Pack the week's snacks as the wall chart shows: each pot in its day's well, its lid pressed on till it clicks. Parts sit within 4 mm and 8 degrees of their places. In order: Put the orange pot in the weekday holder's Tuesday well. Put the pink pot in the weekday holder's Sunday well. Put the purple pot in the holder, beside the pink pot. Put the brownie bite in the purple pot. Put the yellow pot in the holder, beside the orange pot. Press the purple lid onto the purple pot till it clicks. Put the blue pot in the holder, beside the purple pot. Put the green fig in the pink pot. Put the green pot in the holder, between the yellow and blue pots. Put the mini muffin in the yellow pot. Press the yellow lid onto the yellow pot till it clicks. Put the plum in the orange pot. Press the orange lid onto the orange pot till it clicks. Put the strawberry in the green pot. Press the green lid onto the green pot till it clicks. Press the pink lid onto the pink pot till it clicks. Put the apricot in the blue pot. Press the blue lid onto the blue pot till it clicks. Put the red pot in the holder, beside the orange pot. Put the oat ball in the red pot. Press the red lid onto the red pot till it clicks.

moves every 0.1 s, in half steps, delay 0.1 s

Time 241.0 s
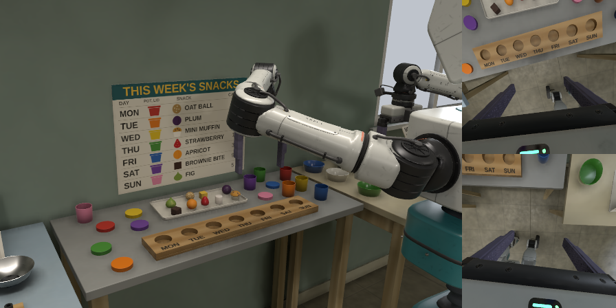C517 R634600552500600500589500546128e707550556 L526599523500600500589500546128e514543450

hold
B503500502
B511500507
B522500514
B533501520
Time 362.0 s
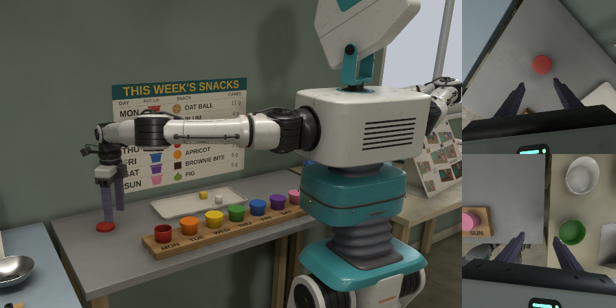C517 R620632617500600500590500543075e693552602 L412647541501600500513500599075e458563484

L468512517501494504500
L484506506
hold
L498500501
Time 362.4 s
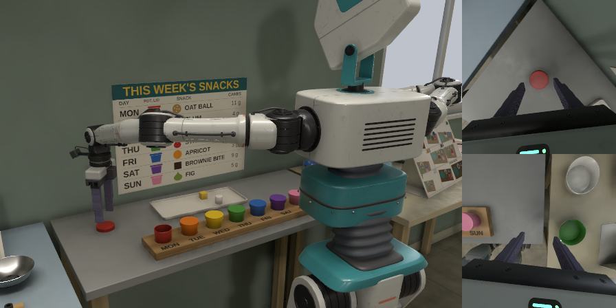C517 R620632617500600500590500543075e693552602 L404650545500600500508500600075e458564495

hold
L500500500
L500502500
L500508500
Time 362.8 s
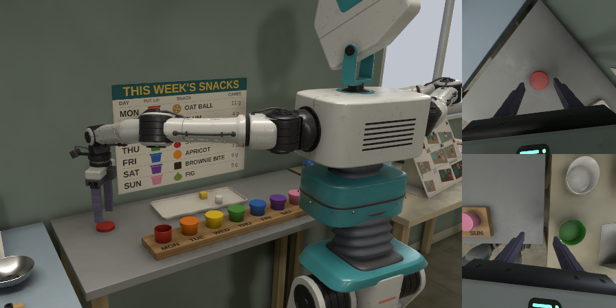C517 R620632617500600500590500543075e693552602 L404650545500600500508500600075e458564495

L501518502
L501534502
L500544500
L500536500
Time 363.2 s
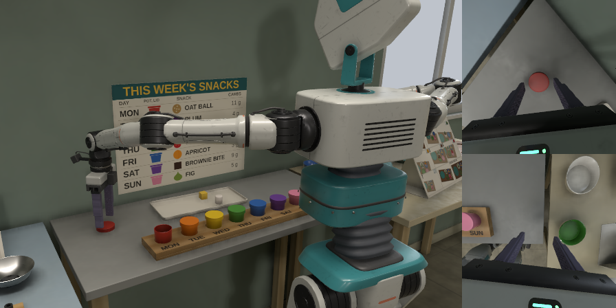C517 R620632617500600500590500543075e693552602 L404655545500600500508500600075e458566496

L500522500
L500510500
L498504501
hold
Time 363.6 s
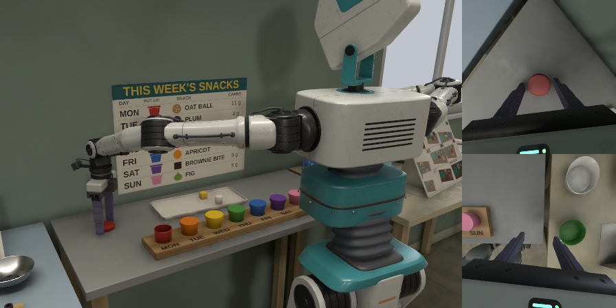C517 R620632617500600500590500543075e693552602 L404660545500600500508500600075e458569498

L500500500499500498476
hold
L500500500500500500500
hold
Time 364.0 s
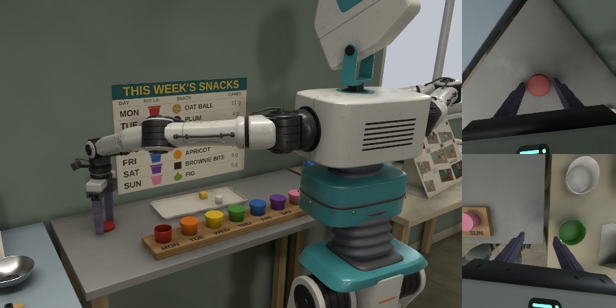C517 R620632617500600500590500543075e693552602 L404660545500600500508500600075e458569499

hold
hold
L500498500
L502486499
L505472497500500500490
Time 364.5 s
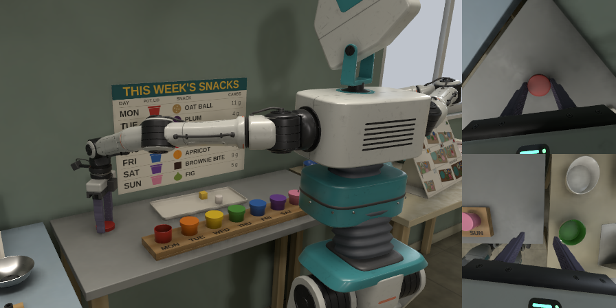C517 R620632617500600500590500543075e693552602 L404659545500600500508500600058e458569498

L515448490499500498500
L531432482499500496500
L555432468501500490500
L578444455499500484500
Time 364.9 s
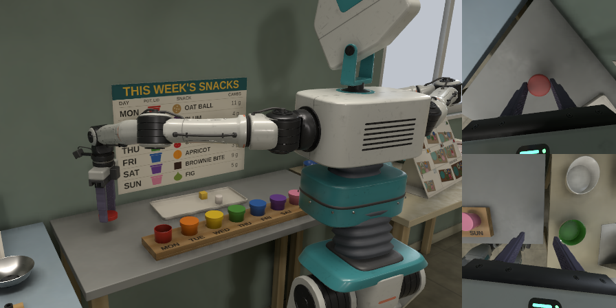C517 R620632617500600500590500543075e693552602 L409647542502600500508500600058e458564490

L588458448498500482500
L594472446497500481500
L597482444497500481500
L596488442497500481500
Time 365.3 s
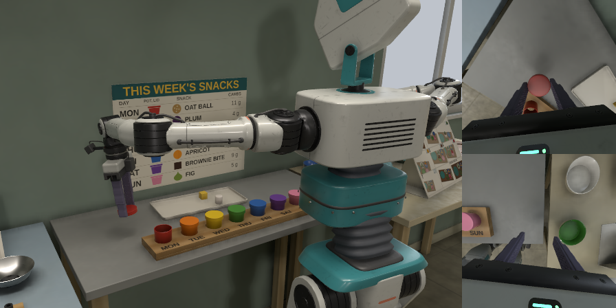C517 R620632617500600500590500543075e693552602 L429639531513599499508500600058e460562471

L591494446498500482500
L581502453497500485500
L559506465498500489500
L537508480500500493500
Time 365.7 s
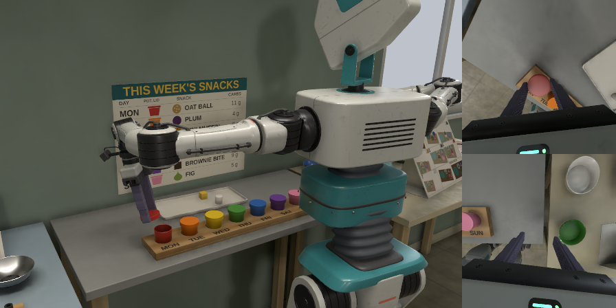C517 R620632616500600500590500543075e693552602 L447638520523597498508500600058e466564456

L518506490
L505502497
hold
hold
L507506500
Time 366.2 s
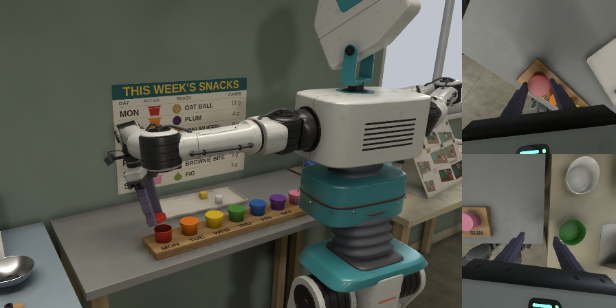C517 R620632617500600500590500543075e693552602 L451639518525597498508500600058e467565453

L516514499e503506498
L518518498e503508498
L513518498e502506499
L507516500
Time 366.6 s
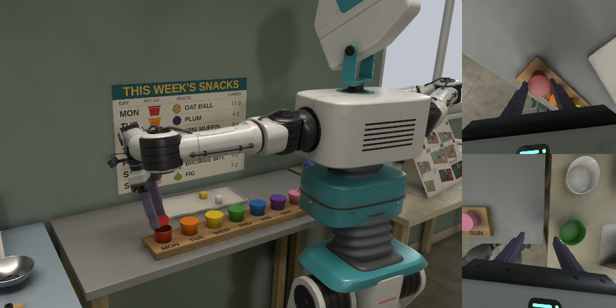C517 R620632617500600500590500543075e693552602 L454641518526597498508500600058e468566452

L503514498
L506508498
L509504499499500503500
L506504498501500512500
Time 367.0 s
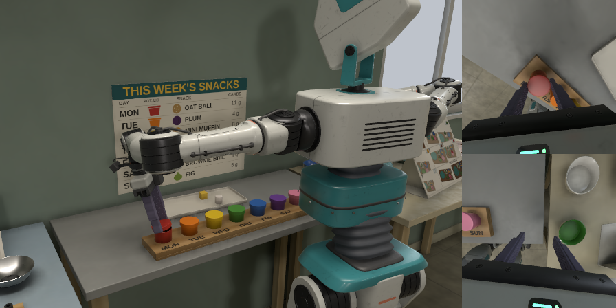C517 R620632617500600500590500543075e693552602 L455644518526597498508500600058e468566452

L504504499502500525500
L500506500502500532500
L498508501504500531500
L498514501503500519500
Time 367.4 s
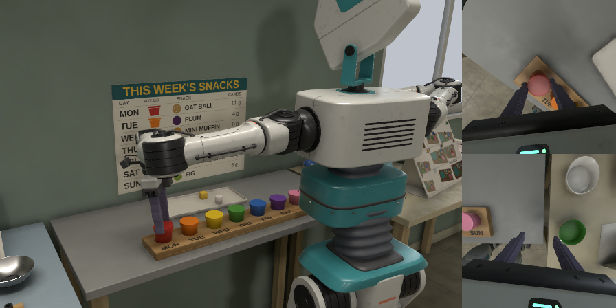C517 R620632616500600500590500543075e693552602 L456645518509600499508500600058e471566448

L500516500
L500514500
hold
L499506498
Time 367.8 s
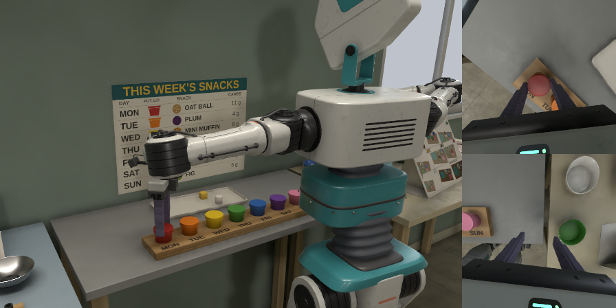C517 R620632616500600500590500543075e693552602 L456647518500600500508500600058e472566446

L499500498
L500498500
hold
hold
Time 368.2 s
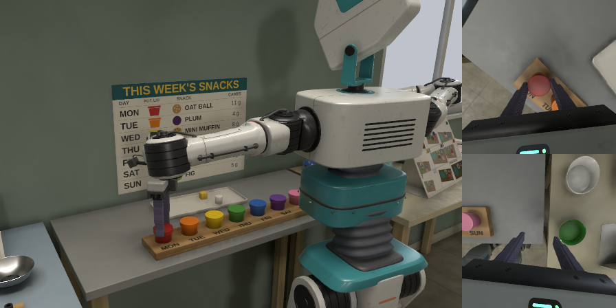C517 R620632616500600500590500543075e693552602 L455647518500600500508500600058e472566446

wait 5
L500500500500500500517
hold
hold
hold
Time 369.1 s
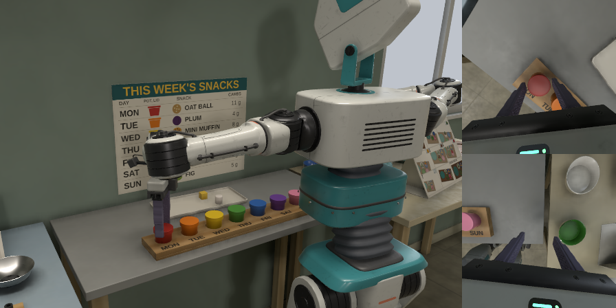C517 R620632617500600500590500543075e693552602 L456647518500600500508500600075e472566446

hold
hold
R496496498 L503492501
R491488494 L504480502
R482476488 L513464513
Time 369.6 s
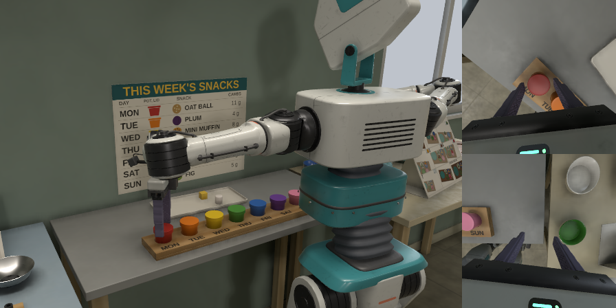C517 R619631616500600500590500543075e692552602 L456646518500600500508500600075e472566446

R467462479 L530448530
R455458472 L546442546
R449466467 L560446561
R454480471 L567450568
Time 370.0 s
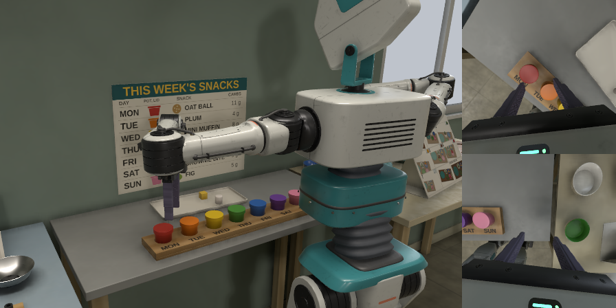C517 R611623611500600500590500543075e687548605 L464634526500600500508500600075e469565450

R467494479 L570450568
R482502488e481490508 L570452568
Re494496502 L571454570e473468593
L569468570
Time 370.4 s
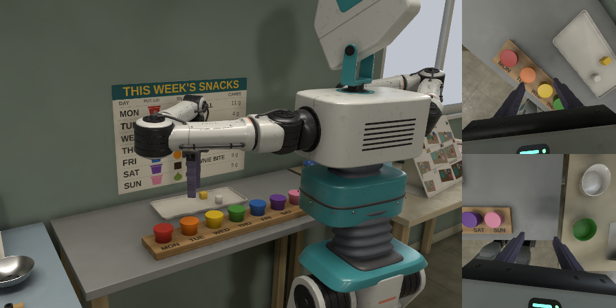C517 R605622607500600500590500543075e680545609 L479623542500600500508500600075e461562467

L566488566
L556504554
L536508536
L519506518
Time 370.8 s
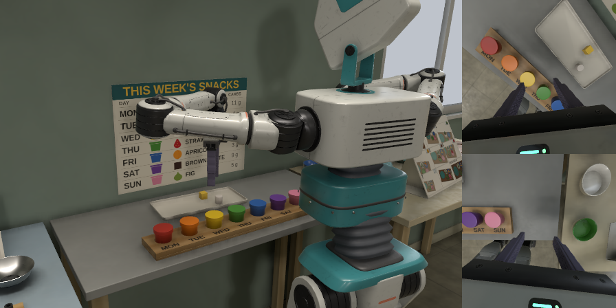C517 R605622607500600500590500543075e680545609 L492621555500600499508501600075e458556487

L507502507
L501500502
hold
hold
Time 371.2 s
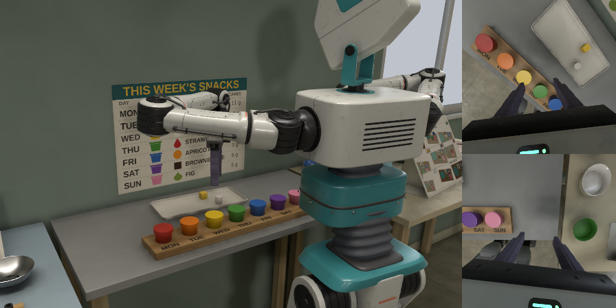C517 R605622607500600500590500543075e680545609 L493622557500600500508500600075e458555490

hold
hold
hold
hold
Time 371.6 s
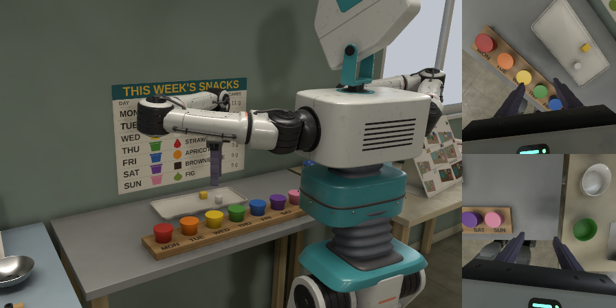C517 R605622607500600500590500543075e680545609 L493622557500600500508500600075e458555490

hold
hold
hold
hold
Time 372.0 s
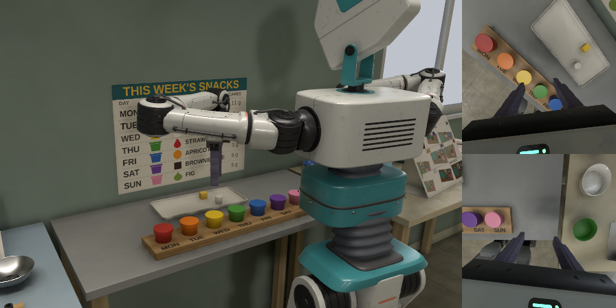C517 R605622607500600500590500543075e680545609 L493622557500600500508500600075e458555490

done
